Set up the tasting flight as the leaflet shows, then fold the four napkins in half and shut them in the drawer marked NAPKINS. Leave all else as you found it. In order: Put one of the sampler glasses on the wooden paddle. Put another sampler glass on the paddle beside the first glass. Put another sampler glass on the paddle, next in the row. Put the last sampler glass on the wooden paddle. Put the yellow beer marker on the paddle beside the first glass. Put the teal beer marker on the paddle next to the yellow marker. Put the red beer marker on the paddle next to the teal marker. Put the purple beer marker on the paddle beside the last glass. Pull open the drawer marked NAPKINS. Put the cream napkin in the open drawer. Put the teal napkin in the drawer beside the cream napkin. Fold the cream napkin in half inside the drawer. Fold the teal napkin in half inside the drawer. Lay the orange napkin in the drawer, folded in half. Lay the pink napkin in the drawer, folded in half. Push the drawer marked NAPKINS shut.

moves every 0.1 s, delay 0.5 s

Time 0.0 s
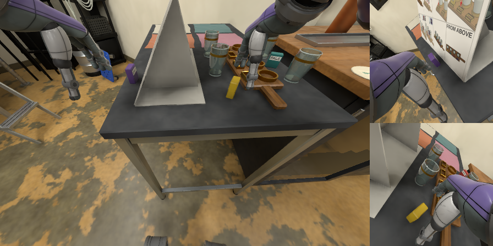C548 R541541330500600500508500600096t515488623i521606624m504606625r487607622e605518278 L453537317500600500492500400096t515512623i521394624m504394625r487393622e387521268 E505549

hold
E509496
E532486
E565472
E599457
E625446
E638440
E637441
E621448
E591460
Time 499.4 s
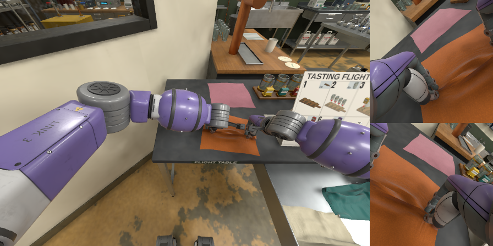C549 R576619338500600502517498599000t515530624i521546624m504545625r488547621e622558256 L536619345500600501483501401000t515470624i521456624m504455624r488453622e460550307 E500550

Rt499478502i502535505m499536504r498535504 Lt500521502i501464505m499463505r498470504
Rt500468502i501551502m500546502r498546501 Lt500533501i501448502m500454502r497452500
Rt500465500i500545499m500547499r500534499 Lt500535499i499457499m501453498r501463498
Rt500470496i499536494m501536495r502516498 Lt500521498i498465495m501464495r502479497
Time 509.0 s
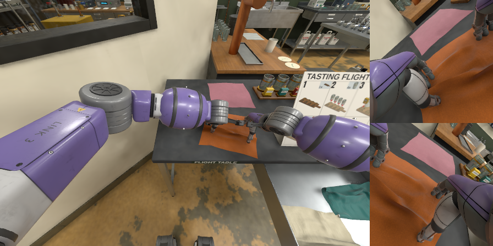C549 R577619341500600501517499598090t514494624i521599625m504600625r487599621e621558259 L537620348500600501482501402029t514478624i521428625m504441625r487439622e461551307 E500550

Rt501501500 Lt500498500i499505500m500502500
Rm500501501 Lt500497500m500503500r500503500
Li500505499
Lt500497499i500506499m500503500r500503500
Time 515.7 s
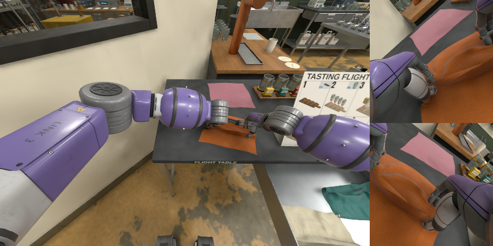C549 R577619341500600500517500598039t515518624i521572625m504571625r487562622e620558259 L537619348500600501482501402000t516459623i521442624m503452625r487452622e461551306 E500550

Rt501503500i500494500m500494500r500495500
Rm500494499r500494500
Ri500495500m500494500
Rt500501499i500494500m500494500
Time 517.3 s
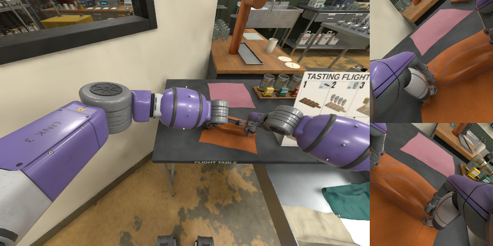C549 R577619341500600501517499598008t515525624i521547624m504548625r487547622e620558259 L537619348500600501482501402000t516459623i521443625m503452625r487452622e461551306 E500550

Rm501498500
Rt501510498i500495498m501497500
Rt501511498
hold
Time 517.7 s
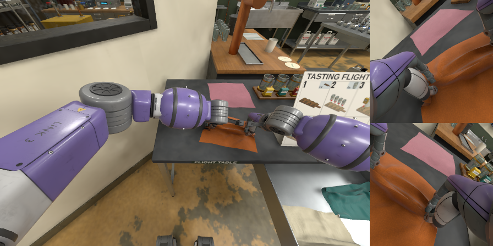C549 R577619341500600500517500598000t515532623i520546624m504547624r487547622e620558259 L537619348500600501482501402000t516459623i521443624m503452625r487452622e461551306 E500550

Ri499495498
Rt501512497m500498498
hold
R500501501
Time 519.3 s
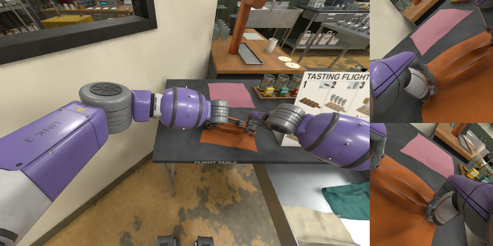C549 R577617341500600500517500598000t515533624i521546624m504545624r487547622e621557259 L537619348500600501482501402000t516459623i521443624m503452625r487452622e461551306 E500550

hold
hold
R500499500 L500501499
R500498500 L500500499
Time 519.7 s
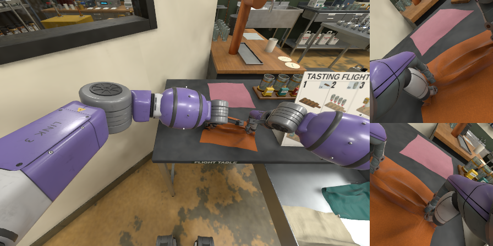C549 R577616341500600501517499598000t515533624i521546624m504545624r487547622e621557259 L537619348500600501482501402000t516459623i521443624m503452625r487452622e461551306 E500550

R500496500 L500497499
R500496500 L500495500
R499494500 L500493500e500493502
R499493500500499500500 L500493500
R499491500 L500493500
R499490500500498500500 L500494500
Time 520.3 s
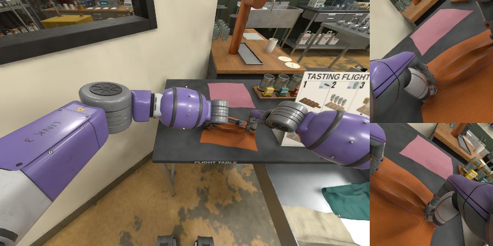C549 R577615341500600500517500598000t515533624i521546624m504545624r487547622e621556259 L537619348500600501482501402000t516459623i521443624m503453625r487452622e461551306 E500550

R499489501 L500493500
R499489501500498500500 L500492500
R499489501 L499490499500499500500
R499489501499498500500 L499488498500498500500
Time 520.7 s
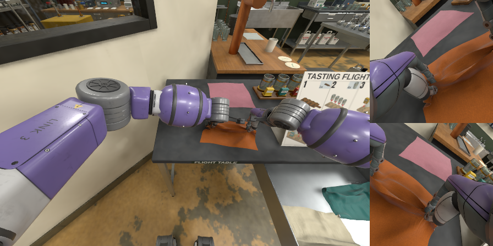C549 R576612341500600501517499599000t515533624i521546624m504545624r487547622e621556259 L537617348500600501482501402000t516459623i521443624m503453625r487452622e461548307 E500550

R499488501499498500500 L499486498500498500500
R499489500500498500500 L499485498499498500500
R499489500500498500500 L498485497499498500500
R499488500500498500500 L499485497500498500500e499489501
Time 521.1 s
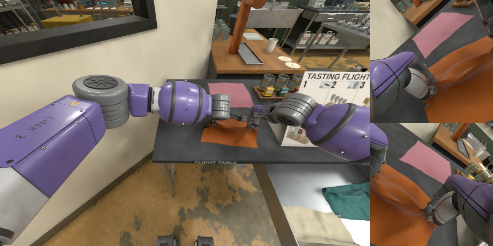C549 R576608341500600501515499599000t515533624i521546624m504545624r487547622e622554259 L537614348500600501483501402000t516459623i521443624m503453625r487452622e460547307 E500550

R499487500500498500500 L499485498500497500500
R499486500500498500500 L499485497499497501500
R498486500500497500500 L498484497499497501500
R498485500500497500500 L498482496500497500500
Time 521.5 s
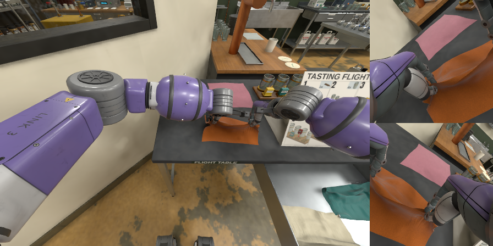C549 R576603341500600500512500599000t515533624i521546624m504545624r487547622e622552259 L536608347500600500485501401000t516459623i521443624m503453625r487452622e459544308 E500550

R498485499500497500500 L497482495500497500500
R499485499500498500500 L498481494500497500500
R499486499500498500500 L498481494500497500500
R499486499499498500500 L498481495500497500500e499487501
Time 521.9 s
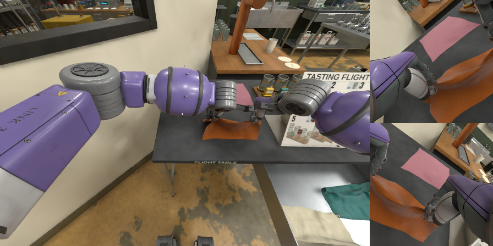C549 R575598342500600500509500600000t515533624i521546624m504545624r487547622e623551259 L536602346500600500489500401000t516459623i521443624m503453625r487452622e459541308 E500550

R498486499499497500500 L498481495500497500500e500486501
R498485500500497500500 L498482495500497500500
R499488500 L498485496500497500500
R499492500500499500500 L499489497
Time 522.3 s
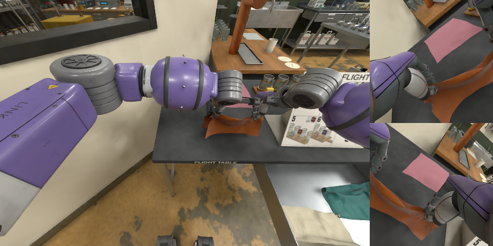C549 R574592341500600500505500600000t515533624i521546624m504545624r487547622e623549260 L535595344500600500493500400000t516459623i521443624m503453625r487452622e458537309 E500550

R499496500 L500495498
L500498499
R500500500
hold
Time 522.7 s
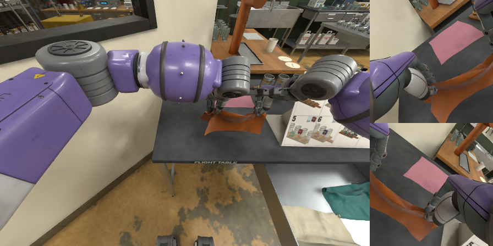C549 R574586341500600500501500600000t515533624i521546624m504545624r487547622e623547260 L534586342500600500498500400000t516459623i521443624m503453625r487452622e458532309 E500550

hold
hold
hold
hold
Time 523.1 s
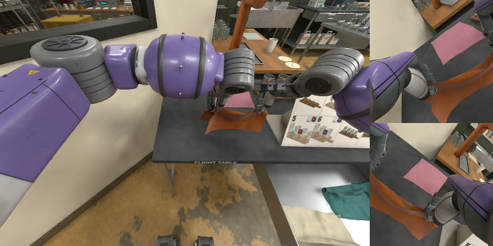C549 R573583341500600500500500600000t515533624i521546624m504545624r487547622e623546260 L534583341500600500499500400000t516459623i521443624m503453625r487452622e458530309 E500550

hold
hold
hold
hold
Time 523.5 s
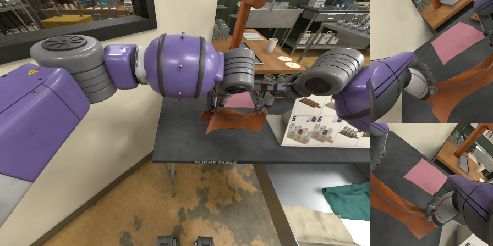C549 R573583341500600500500500600000t515533624i521546624m504545624r487547622e623546260 L533583341500600500499500400000t516459623i521443624m503453625r487452622e458530309 E500550

hold
hold
hold
hold
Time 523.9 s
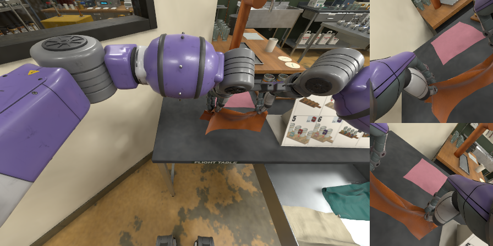C549 R573583341500600500500500600000t515533624i521546624m504545624r487547622e623546260 L533583341500600500499500400000t516459623i521443624m503453625r487452622e458530309 E500550

R493500501 L493500501
R486500502e495502510 L485500502
R476500503 L476501504
R469500504 L470501505
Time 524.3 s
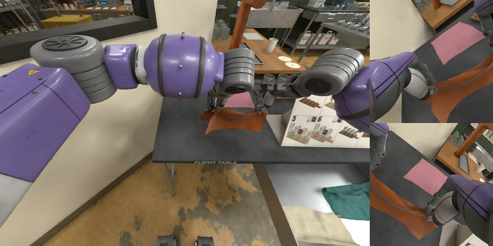C549 R573583341500600500500500600000t515533624i521546624m504545624r487547622e623546260 L533583341500600500499500400000t516459623i521443624m503453625r487452622e458530309 E500550

R467501504 L467501504
R467500505 L467500504e469497496
R467500505 L467500504e468496494
R466501504 L467500505
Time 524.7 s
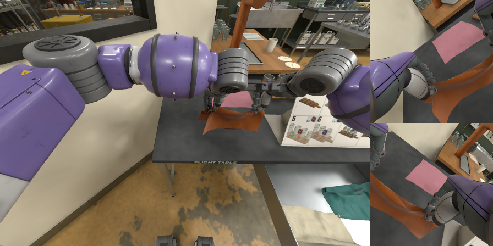C549 R570584341500600500500500600000t515533624i521546624m504545624r487547622e622547262 L529583341500600500499500400000t516459623i521443624m503453625r487452622e455531309 E500550

R467500504 L467500505
R467501504 L467501505
R467500505 L467500504
R467501505e477503521 L467501504e472498489
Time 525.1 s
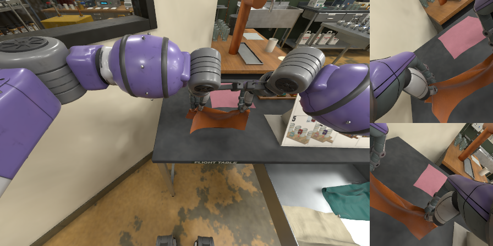C549 R556584343500600500500500600000t515533624i521546624m504545624r487547622e616551272 L516584343500600500499500400000t516459623i521443624m503453625r487452622e442530308 E500550

R467501504 L466501504e472497487
R468500504 L467500505
R467500504 L467500505
R466500505 L467500505
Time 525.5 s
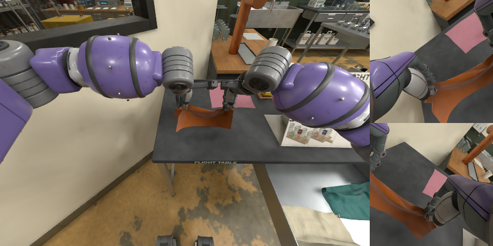C549 R540584345500600500500500600000t515533624i521546624m504545624r487547622e604556284 L501584345500600500499500400000t516459623i521443624m503453625r487452622e426531303 E500550

R466501504 L467501504
R467500505 L467500504
R468500504 L467500505e479497483
R468500504e473498512 L467500505
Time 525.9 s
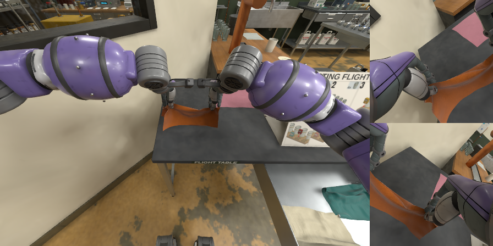C549 R528584347500600500500500600000t515533624i521546624m504545624r487547622e596556291 L488584347500600500499500400000t516459623i521443624m503453625r487452622e417530299 E500550

R467501504e472497511 L467501504
R466500505e470497510 L466500504
R466501504e470498509 L466501504
R466501504 L466500505500499501500
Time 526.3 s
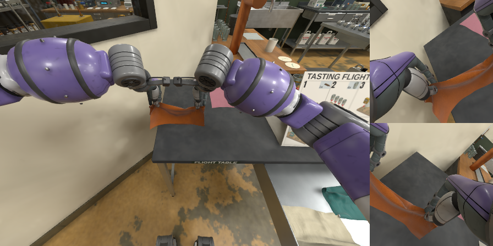C549 R514584349500600500500500600000t515533624i521546624m504545624r487547622e584558298 L475584349500600500499500400000t516459623i521443624m503453625r487452622e407531292 E500550

R467500504 L467500505
R468500505 L467500505
R468501504 L467501504
R468501504 L469501504
